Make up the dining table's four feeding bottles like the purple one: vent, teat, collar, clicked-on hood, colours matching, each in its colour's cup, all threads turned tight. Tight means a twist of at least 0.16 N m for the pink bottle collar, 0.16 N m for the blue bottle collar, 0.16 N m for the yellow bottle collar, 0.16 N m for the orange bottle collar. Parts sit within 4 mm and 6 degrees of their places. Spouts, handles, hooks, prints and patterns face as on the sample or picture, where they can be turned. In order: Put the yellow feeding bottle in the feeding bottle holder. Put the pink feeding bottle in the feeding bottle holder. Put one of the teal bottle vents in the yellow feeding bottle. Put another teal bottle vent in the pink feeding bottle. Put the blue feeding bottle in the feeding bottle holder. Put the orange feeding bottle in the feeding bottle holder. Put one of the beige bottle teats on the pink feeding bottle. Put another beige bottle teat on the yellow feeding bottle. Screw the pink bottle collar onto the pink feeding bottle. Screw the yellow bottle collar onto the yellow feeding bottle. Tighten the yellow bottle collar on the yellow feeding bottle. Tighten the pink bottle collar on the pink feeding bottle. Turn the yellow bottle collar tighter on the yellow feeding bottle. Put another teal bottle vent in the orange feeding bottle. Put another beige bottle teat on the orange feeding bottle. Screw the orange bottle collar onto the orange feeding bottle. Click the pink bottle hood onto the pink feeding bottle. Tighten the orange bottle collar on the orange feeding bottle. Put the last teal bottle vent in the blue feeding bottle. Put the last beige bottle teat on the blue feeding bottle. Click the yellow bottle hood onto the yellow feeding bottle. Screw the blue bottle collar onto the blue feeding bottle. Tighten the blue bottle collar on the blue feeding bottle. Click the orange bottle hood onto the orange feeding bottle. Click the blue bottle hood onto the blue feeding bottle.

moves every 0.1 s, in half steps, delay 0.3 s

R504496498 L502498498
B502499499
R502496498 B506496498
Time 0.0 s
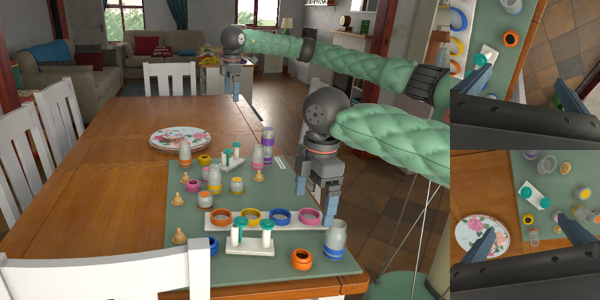C524 R508583566500600500525500403110e599546653 L548600401500600500525500403110e649562326

L502498500 B512493496
B518489494
B523486492
B526484491
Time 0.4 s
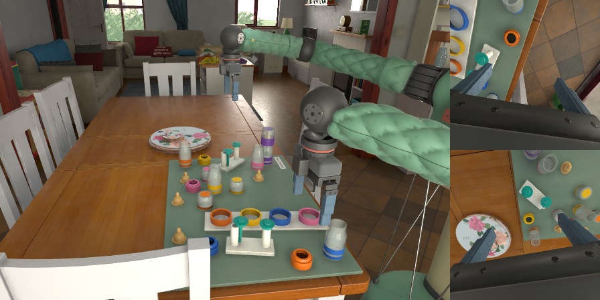C524 R506582567500600500524500403110e598546653 L546600402500600500524500403110e647562326

B527484490
B528483490
B527483490
B525485491
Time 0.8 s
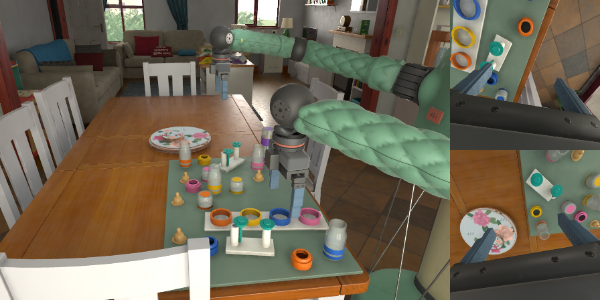C524 R496583576500600500522500402110e591546659 L532601410500600500522500402110e633562331

B521488493
B515491495
B510494496
hold
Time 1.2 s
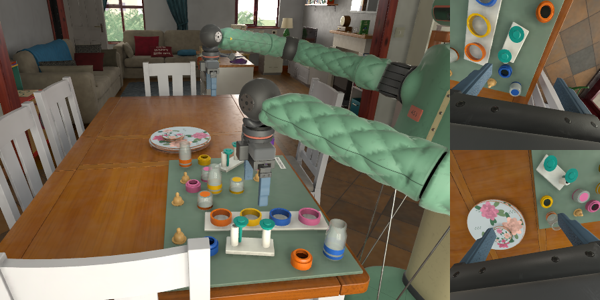C524 R486583586500600500519500402110e583546667 L517600420500600500519500402110e615562338

hold
hold
hold
hold
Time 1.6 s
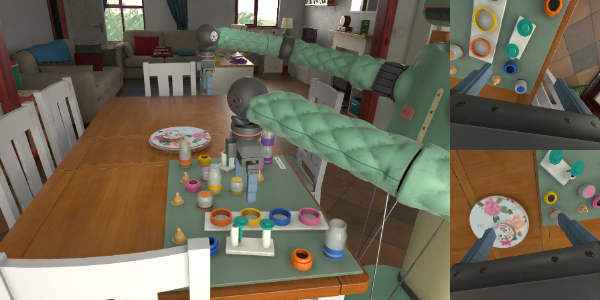C524 R483583589500600500518500402110e580546670 L513600422500600500519500402110e609562340

R510498492500500500460 L498498512500484500460
R528496480500498500460 L496498526500468500460
R548506464500498500460 L490502552500460500460
R560524454500498500478 L484510572500462500473
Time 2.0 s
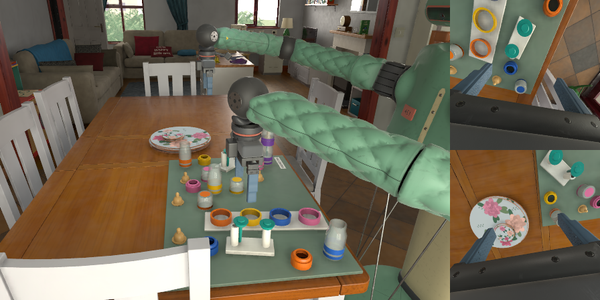C524 R483583589500600500518500402110e580546670 L513600422500600500519500402110e608562340

R568542446 L480518588500462500500
R568552446500498500500 L478524592500460502500
R568556446500498500500e494516498 L478528594500460502500
R570556446e494512498 L480528594500462502500
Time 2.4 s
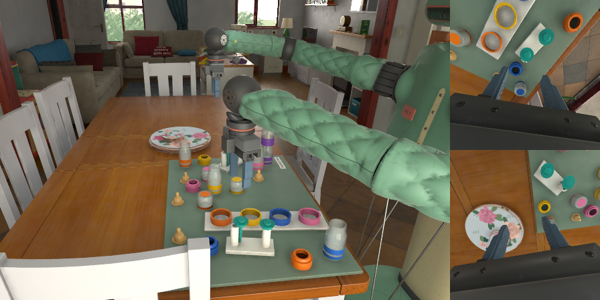C524 R494587581500600500520500402058e581547671 L510602435501600500546499411058e601563346

R572556444500498500500 L480526594502462500500
R572558444 L480526592502460500500
R566556448500498498500 L478528590500462502500
R568556446 L478528594500462502500e442514582
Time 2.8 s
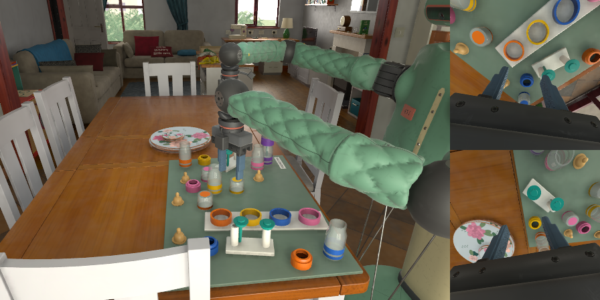C524 R506598571500600500521500402058e582550672 L505608453500600499567499426058e589565358

R570558446498498500500 L478526594500460500500e448512580
R566554450 L480524590500460500500
R558544456500498500500 L480526590500462502500
R548536462500496500500 L480526590502462502500
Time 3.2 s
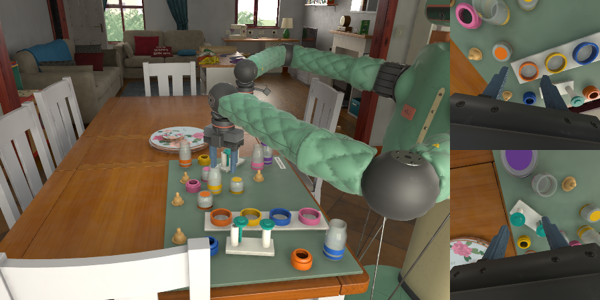C524 R522613558500600501522500403058e580554671 L500615476501600500588499452058e577568373

R530522474e482504482 L482520576502462502500
R518510486e490502492 L488516560500462502500
R510500494 L492508540500462502500
L498500522500464500500
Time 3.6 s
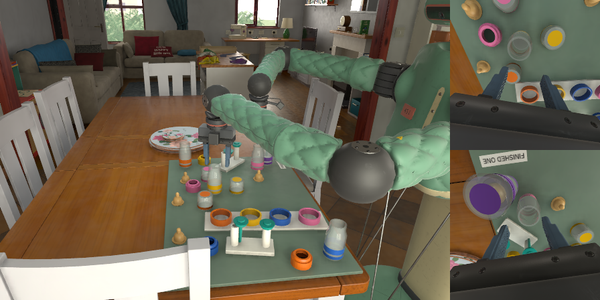C524 R533623550500600500524500403058e576558668 L495621496501600500598499480058e568571390

L500502506502476500500
hold
L502496498
hold
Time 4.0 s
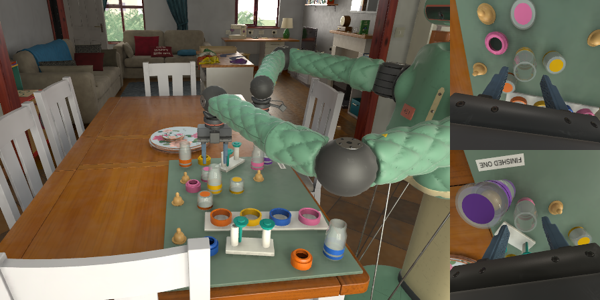C524 R535624549500600500524500403058e575557668 L493624503501600499600499504058e564572398

hold
hold
R502496498 L504496498
R504494496 L504494498
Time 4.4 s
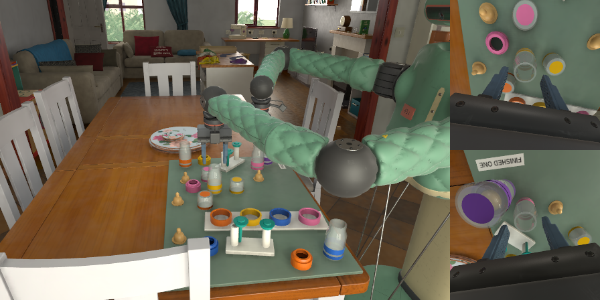C524 R535624549500600500524500403058e575557668 L493624503500600500600500508058e564573398

hold
hold
hold
R502510500 L502510498
R502522498 L502522496
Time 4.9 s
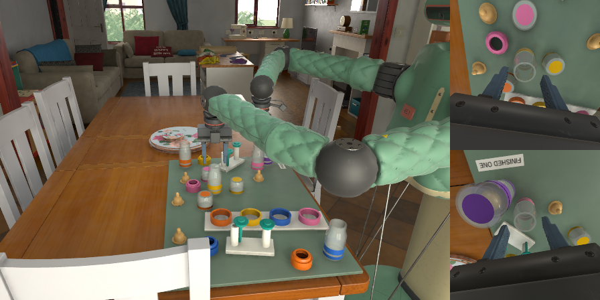C524 R535623549500600500524500403058e575557667 L493623503500600500600500508058e564573398

R502526498 L502528498
R502524498500498500500 L502524498
R502518500 L504518498
R502508498 L502508498
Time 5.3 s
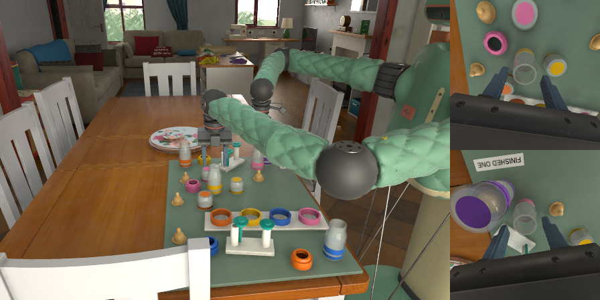C524 R535626549500600500524500403058e575558667 L493626503500600500600500508058e564574398

R502500498 L502502500
hold
R502498498500500500478 L504498498498500500478
L502496498
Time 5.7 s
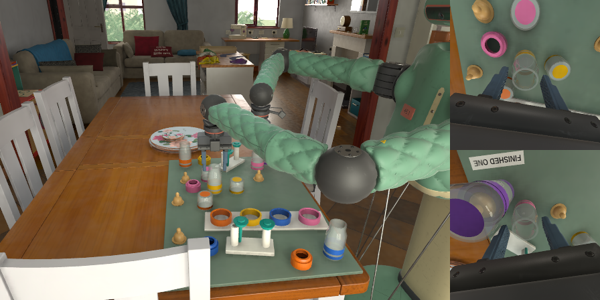C524 R535630549500600500525500403058e575560667 L493630503500600500600500508058e564576398

hold
hold
hold
hold
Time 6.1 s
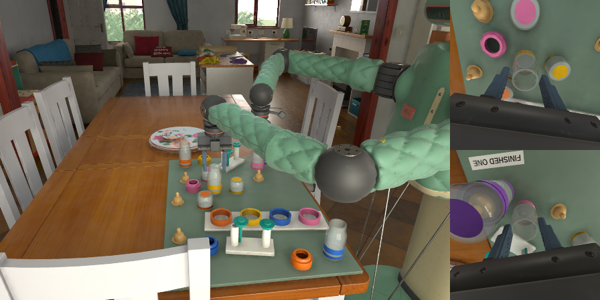C524 R535631549500600500525500403041e575560667 L493631503500600499600500508043e564576399

R504496498500500500495 L504496498502498500500
R504490498 L504492498502486500500
R504480496 L504484496500472500500
R506460488 L510472488500466500500
R510440476e482474480 L518462476500464502500
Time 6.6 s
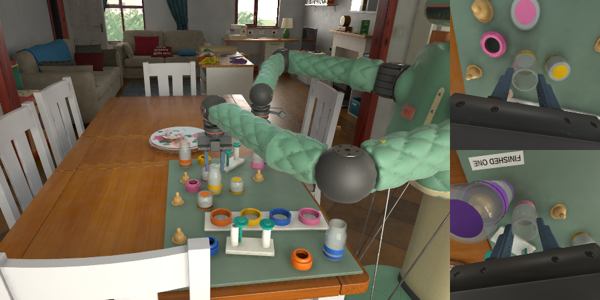C524 R535631549500600500525500403041e575560667 L493631503500600500600500509041e564576398

R518432454 L530464454500466500500
R526438434 L544470434500466500500
R532464416 L550476420500466500500
R538488402 L556480416500464500500
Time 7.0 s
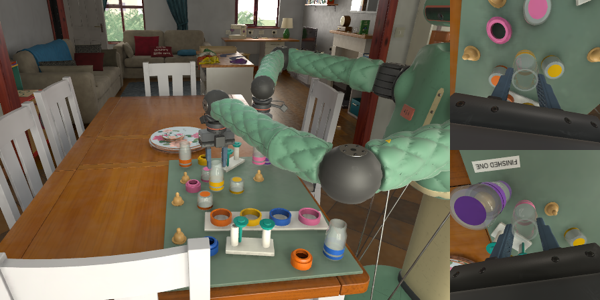C524 R536621545500600499525499403041e573557666 L495625500500600500594500534041e565575395

R540502396e428496408 L556482418500464498500
R540504396e432492406 L554484420500466498500
R540504394 L556488418500466500500
R542504396 L556496420500466500500
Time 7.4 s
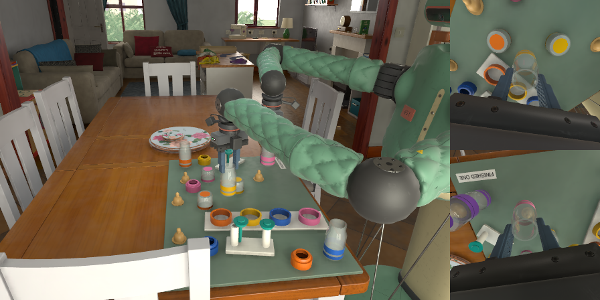C524 R543616527500600500525500403041e562553653 L506621483500600500582500557041e574574379

R542502394 L548500432500464500500
R540504396e448502388 L536506448500466498500
R540506396500500500500e452500384 L524506466500466498500
R540504396e458502380 L514502480500468500500
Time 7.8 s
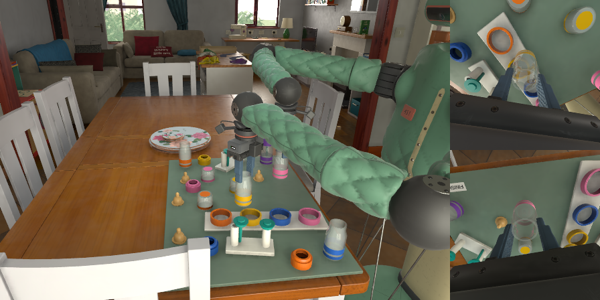C524 R551617504500600500525500403041e548551632 L517619466500600500565500576041e585574363

R540504396e464508382 L508498494498480500500
R542504398e470512386 L504496500498492500500
R536506412e478512402
R530506428e486510416
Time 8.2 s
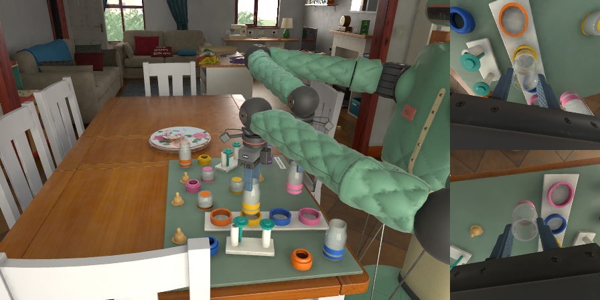C524 R559619481500600501525500403041e538550607 L521621459500600500545500589041e592575355

R518502454 Le496500504
R512500476
R506498492
hold
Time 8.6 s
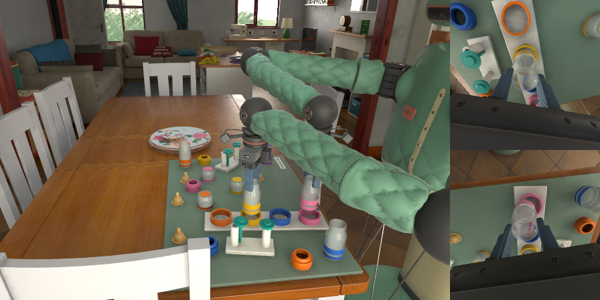C524 R566620465500600501525501403041e533550585 L522621459500600500543500590041e592575355

hold
hold
hold
hold
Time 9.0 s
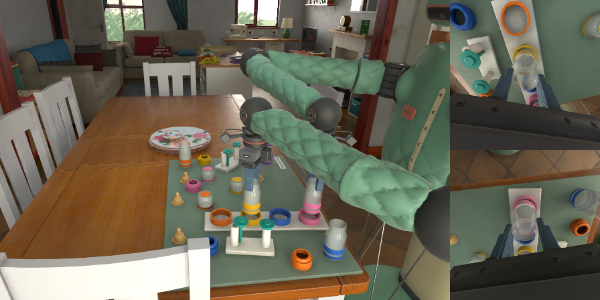C524 R567621461500600500525500403041e533550581 L522621459500600499543500590041e592574355

R502498506 L500498504
hold
hold
R500496502
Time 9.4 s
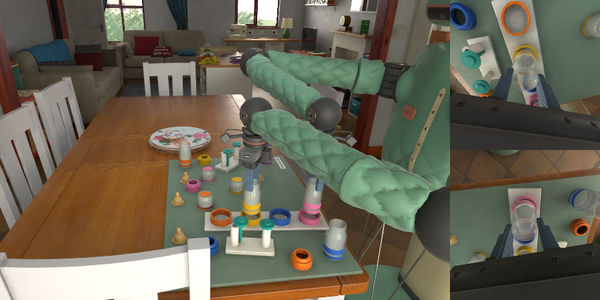C524 R567621461500600500525500403041e533550580 L522621459500600500543500590041e592574355

L502496502
R502500502 L502498502
R500514500 L502512504
R498526500 L504528502
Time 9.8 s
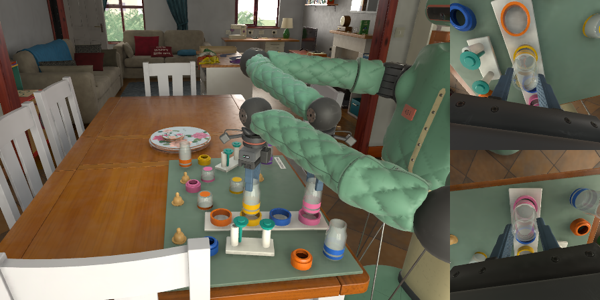C524 R567621461500600500525500403041e533551581 L521621459500600500543500590041e592574356

R500530500 L502530502
R502524500 L500522502
R502516502 L502514502
R502506504500500500517 L504506502500500500517
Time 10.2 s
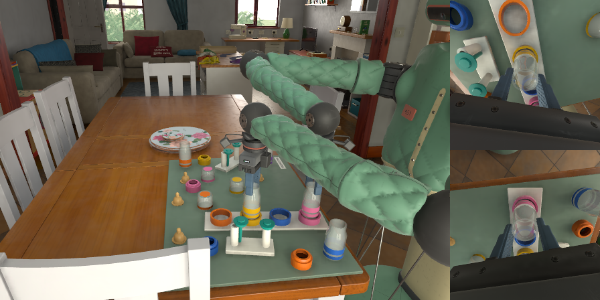C524 R566624461500600500525500403041e533553581 L522624459500600499543500590041e592576356

hold
R502498502 L502498502
hold
L500496502500496500500
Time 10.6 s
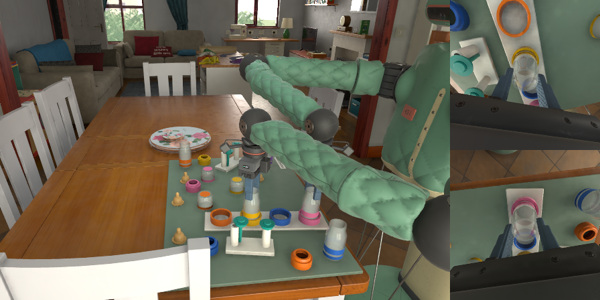C524 R566628461501600500525500403045e532555580 L522628459500600500543500590042e592578355

R502490502500506500500 L500490502500484500500
R502480504500510502500 L502482502500470500500
R498464508500510502500 L504464496500462500500
R492452514500512500497 L506450486500460500497
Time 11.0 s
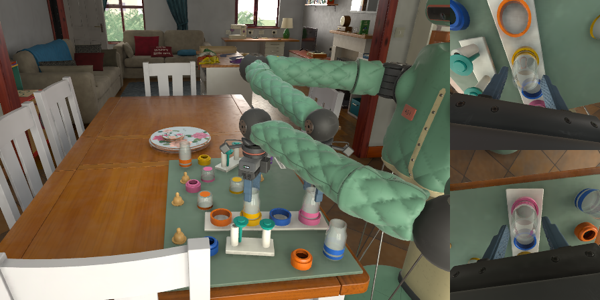C524 R566628461501600500525500403058e532555580 L521628459500600500541500591058e592578356

R478460536498512500500 L514458462500462502500
R462478560498512500500 L520476436500462500500
R446494578500512500500e516504590 L526496414500462500500
R438504588500512500500e520508598 L526510406500462500500e566502442
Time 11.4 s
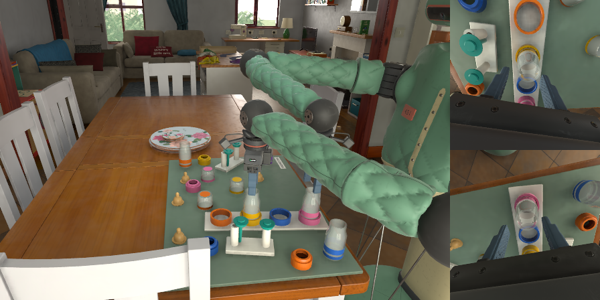C524 R565621463500600500516500401057e533552582 L522621457500600500514500599055e593575354

R438506592500512500500e524514600 L524526414500462500500e560508452
R438506594500510500500e528518594 L520532434500462500500
R436508594500512500500e532516594 L514528460500460500500
R436508594500512500500e534514588 L506514478498464500500
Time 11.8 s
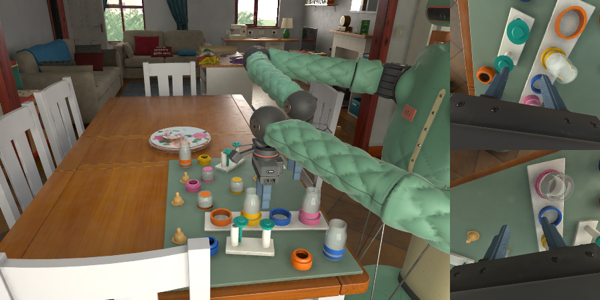C524 R553620480500600500507500400055e536551601 L527621438500600500486500599055e606575343

R436506594502512500500e534512580 L502504494498478500500
R436504594502512500500e536510578
R438506592500512500500
R438506592500512502500
